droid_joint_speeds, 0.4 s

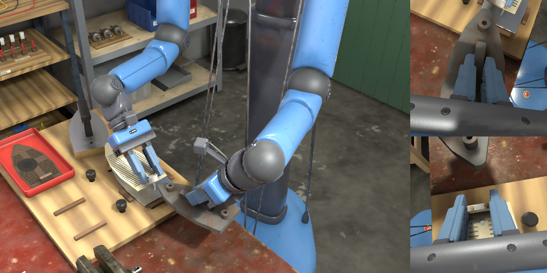R joints -8 1 96 41 -79 113, 486 -15 883, 20 68 -71, 96 -29 0, 31. L joints 9 14 86 44 -105 90, 514 133 915, -3 -68 -73, -100 3 1, 14. Torso joints 735. Base. Camera 1129 570 1623, -67 -45 -59, -55 84 -1

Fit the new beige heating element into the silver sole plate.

[-0.03, -0.12, 0.08, 0.00, 0.05, 0.00, 0.77, 0.00, 0.00, 0.00, 0.00, 0.00, 0.00, 1.00, 0.000, 0.000, 0.000, 0.000]
